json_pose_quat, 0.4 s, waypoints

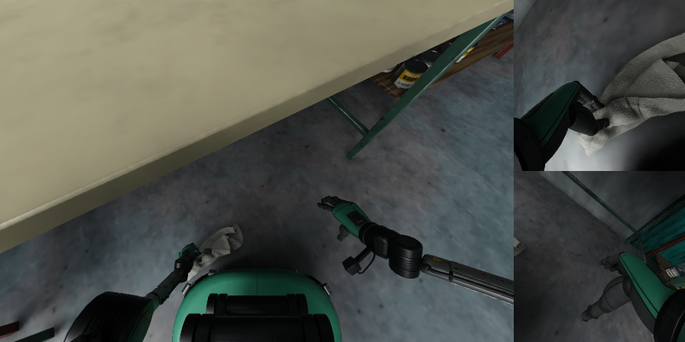R 387 -240 383, 4 3 -100, 92 38 5, 96, tips 15 -12 123, 21 106 124, 4 106 126, -13 107 122, -27 101 104. L 269 283 36, -28 -14 -95, -81 -50 32, 7, tips 16 -27 126, 23 -49 125, 4 -50 126, -13 -47 122, -28 -88 110. Base. Head 0 34. Camera 299 0 960, 42 0 -91, 0 -100 0
{"right": {"position": [0.387, -0.240, 0.383], "rotation": [0.009, 0.554, 0.832, 0.023], "gripper": 0.096, "thumb": [0.015, -0.012, 0.123], "index": [0.021, 0.106, 0.124], "middle": [0.004, 0.106, 0.126], "ring": [-0.013, 0.107, 0.122], "little": [-0.027, 0.101, 0.104]}, "left": {"position": [0.269, 0.283, 0.036], "rotation": [0.133, 0.861, -0.482, -0.091], "gripper": 0.007, "thumb": [0.016, -0.027, 0.126], "index": [0.023, -0.049, 0.125], "middle": [0.004, -0.050, 0.126], "ring": [-0.013, -0.047, 0.122], "little": [-0.028, -0.088, 0.110]}, "base": [0.000, 0.000, 0.000], "head": [0.001, 0.601]}

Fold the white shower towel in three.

{"right": {"rotation": [0.008, 0.554, 0.832, 0.023], "little": [-0.028, 0.104, 0.102]}, "left": {"position": [0.269, 0.283, 0.038], "gripper": 0.000, "thumb": [0.019, -0.060, 0.113], "index": [0.019, -0.033, 0.119], "middle": [0.004, -0.042, 0.122], "ring": [-0.013, -0.048, 0.122], "little": [-0.028, -0.089, 0.110]}}
